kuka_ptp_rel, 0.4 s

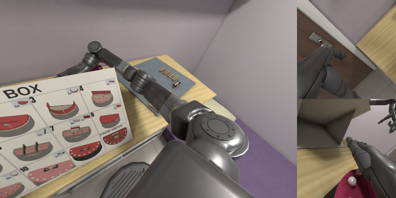R joints 80 20 -45 42 114 -99 -86, 597 -111 48, -14 44 -89, -26 85 46, 28, tips 55 104 74, 26 141 100, 4 153 102, -17 142 101, -40 123 85. L joints 112 40 -54 47 79 -92 -21, 659 377 280, -1 0 -100, -89 45 1, 96, tips 15 13 123, 23 -104 125, 6 -106 126, -10 -40 66, -21 -39 59. Torso joints 161. Base. Head -47 43. Camera 149 -60 453, 35 -54 -77, -72 -68 15

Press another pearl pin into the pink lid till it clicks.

R: PTP_REL {A1 -1.93, A2 0.03, A3 -1.53, A4 3.79, A5 0.67, A6 9.28, A7 3.84}
R: GRIP(28.8)
